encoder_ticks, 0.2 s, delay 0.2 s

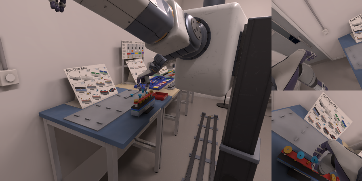R joints 76 48 -96 135 34 -78 83, 438 -111 999, 3 1 -100, 98 19 3, 18, tips 15 29 124, 23 63 125, 6 62 125, -10 41 61, -21 40 55. L joints 157 73 -101 122 98 -115 70, 353 354 1378, 0 0 -100, -88 -48 0, 96, tips 15 12 123, 21 -106 124, 4 -106 125, -13 -107 122, -28 -104 102. Torso joints 784. Base. Camera -115 624 1257, 62 -74 -28, -77 -64 1
2914,2597,956,3583,2429,1162,2992,18,15,29,124,23,63,125,6,62,125,-10,41,61,-21,40,55,3837,2878,898,3438,3164,738,2847,96,15,12,123,21,-106,124,4,-106,125,-13,-107,122,-28,-104,102,784,0,0,2048

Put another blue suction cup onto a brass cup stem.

2906,2586,953,3591,2422,1148,3003,4,15,33,123,23,62,124,6,59,124,-10,41,61,-21,40,55,3837,2879,897,3438,3164,738,2847,96,15,12,123,21,-106,124,4,-106,125,-13,-107,122,-28,-104,102,784,0,0,2048
